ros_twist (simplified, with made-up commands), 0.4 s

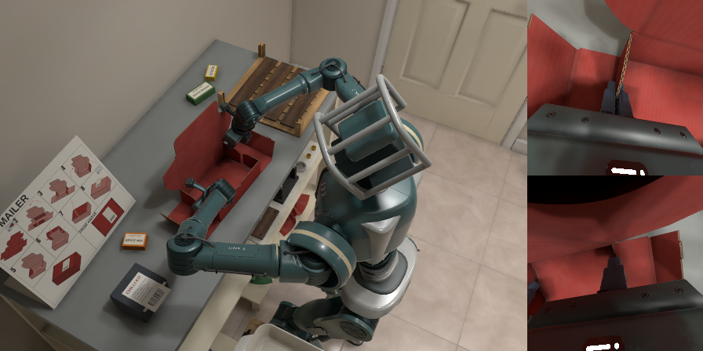R 553 -119 82, 36 2 -93, 2 -100 -1, 0. L 526 121 22, 57 1 -82, 0 -100 -1, 3. Base. Camera -162 762 1365, 34 -51 -79, -84 -55 0

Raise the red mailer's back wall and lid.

right_twist: {linear: {x: 0.000, y: 0.000, z: 0.034}, angular: {x: 0.00, y: 0.00, z: 0.00}}
right_gripper: {position: 0.015}
left_twist: {linear: {x: 0.000, y: 0.000, z: 0.000}, angular: {x: 0.00, y: 0.00, z: 0.00}}
left_gripper: {position: 0.000}
cmd_vel: {linear: {x: 0.000, y: 0.000}, angular: {z: 0.000}}
